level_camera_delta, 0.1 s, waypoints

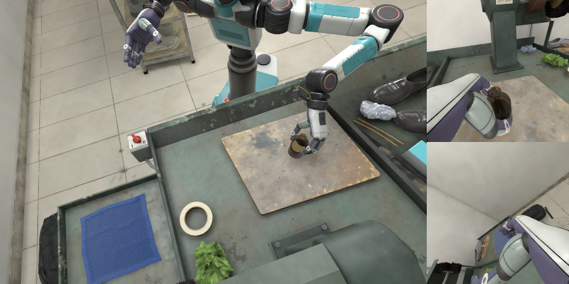R -260 501 585, 27 9 -96, -90 38 -21, 93, tips 15 -10 122, 21 103 119, 4 105 123, -13 105 119, -28 101 98. L 207 805 409, -48 85 -21, -41 -1 91, 47, tips 16 -15 122, 21 -77 123, 4 -77 123, -12 -71 119, -28 -73 108. Camera 904, -9 87 48, 99 11 0

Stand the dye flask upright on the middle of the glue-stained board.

R499501500500500500500 L500523499500500500485t500484497i500505500m501509498r500500500l500500500
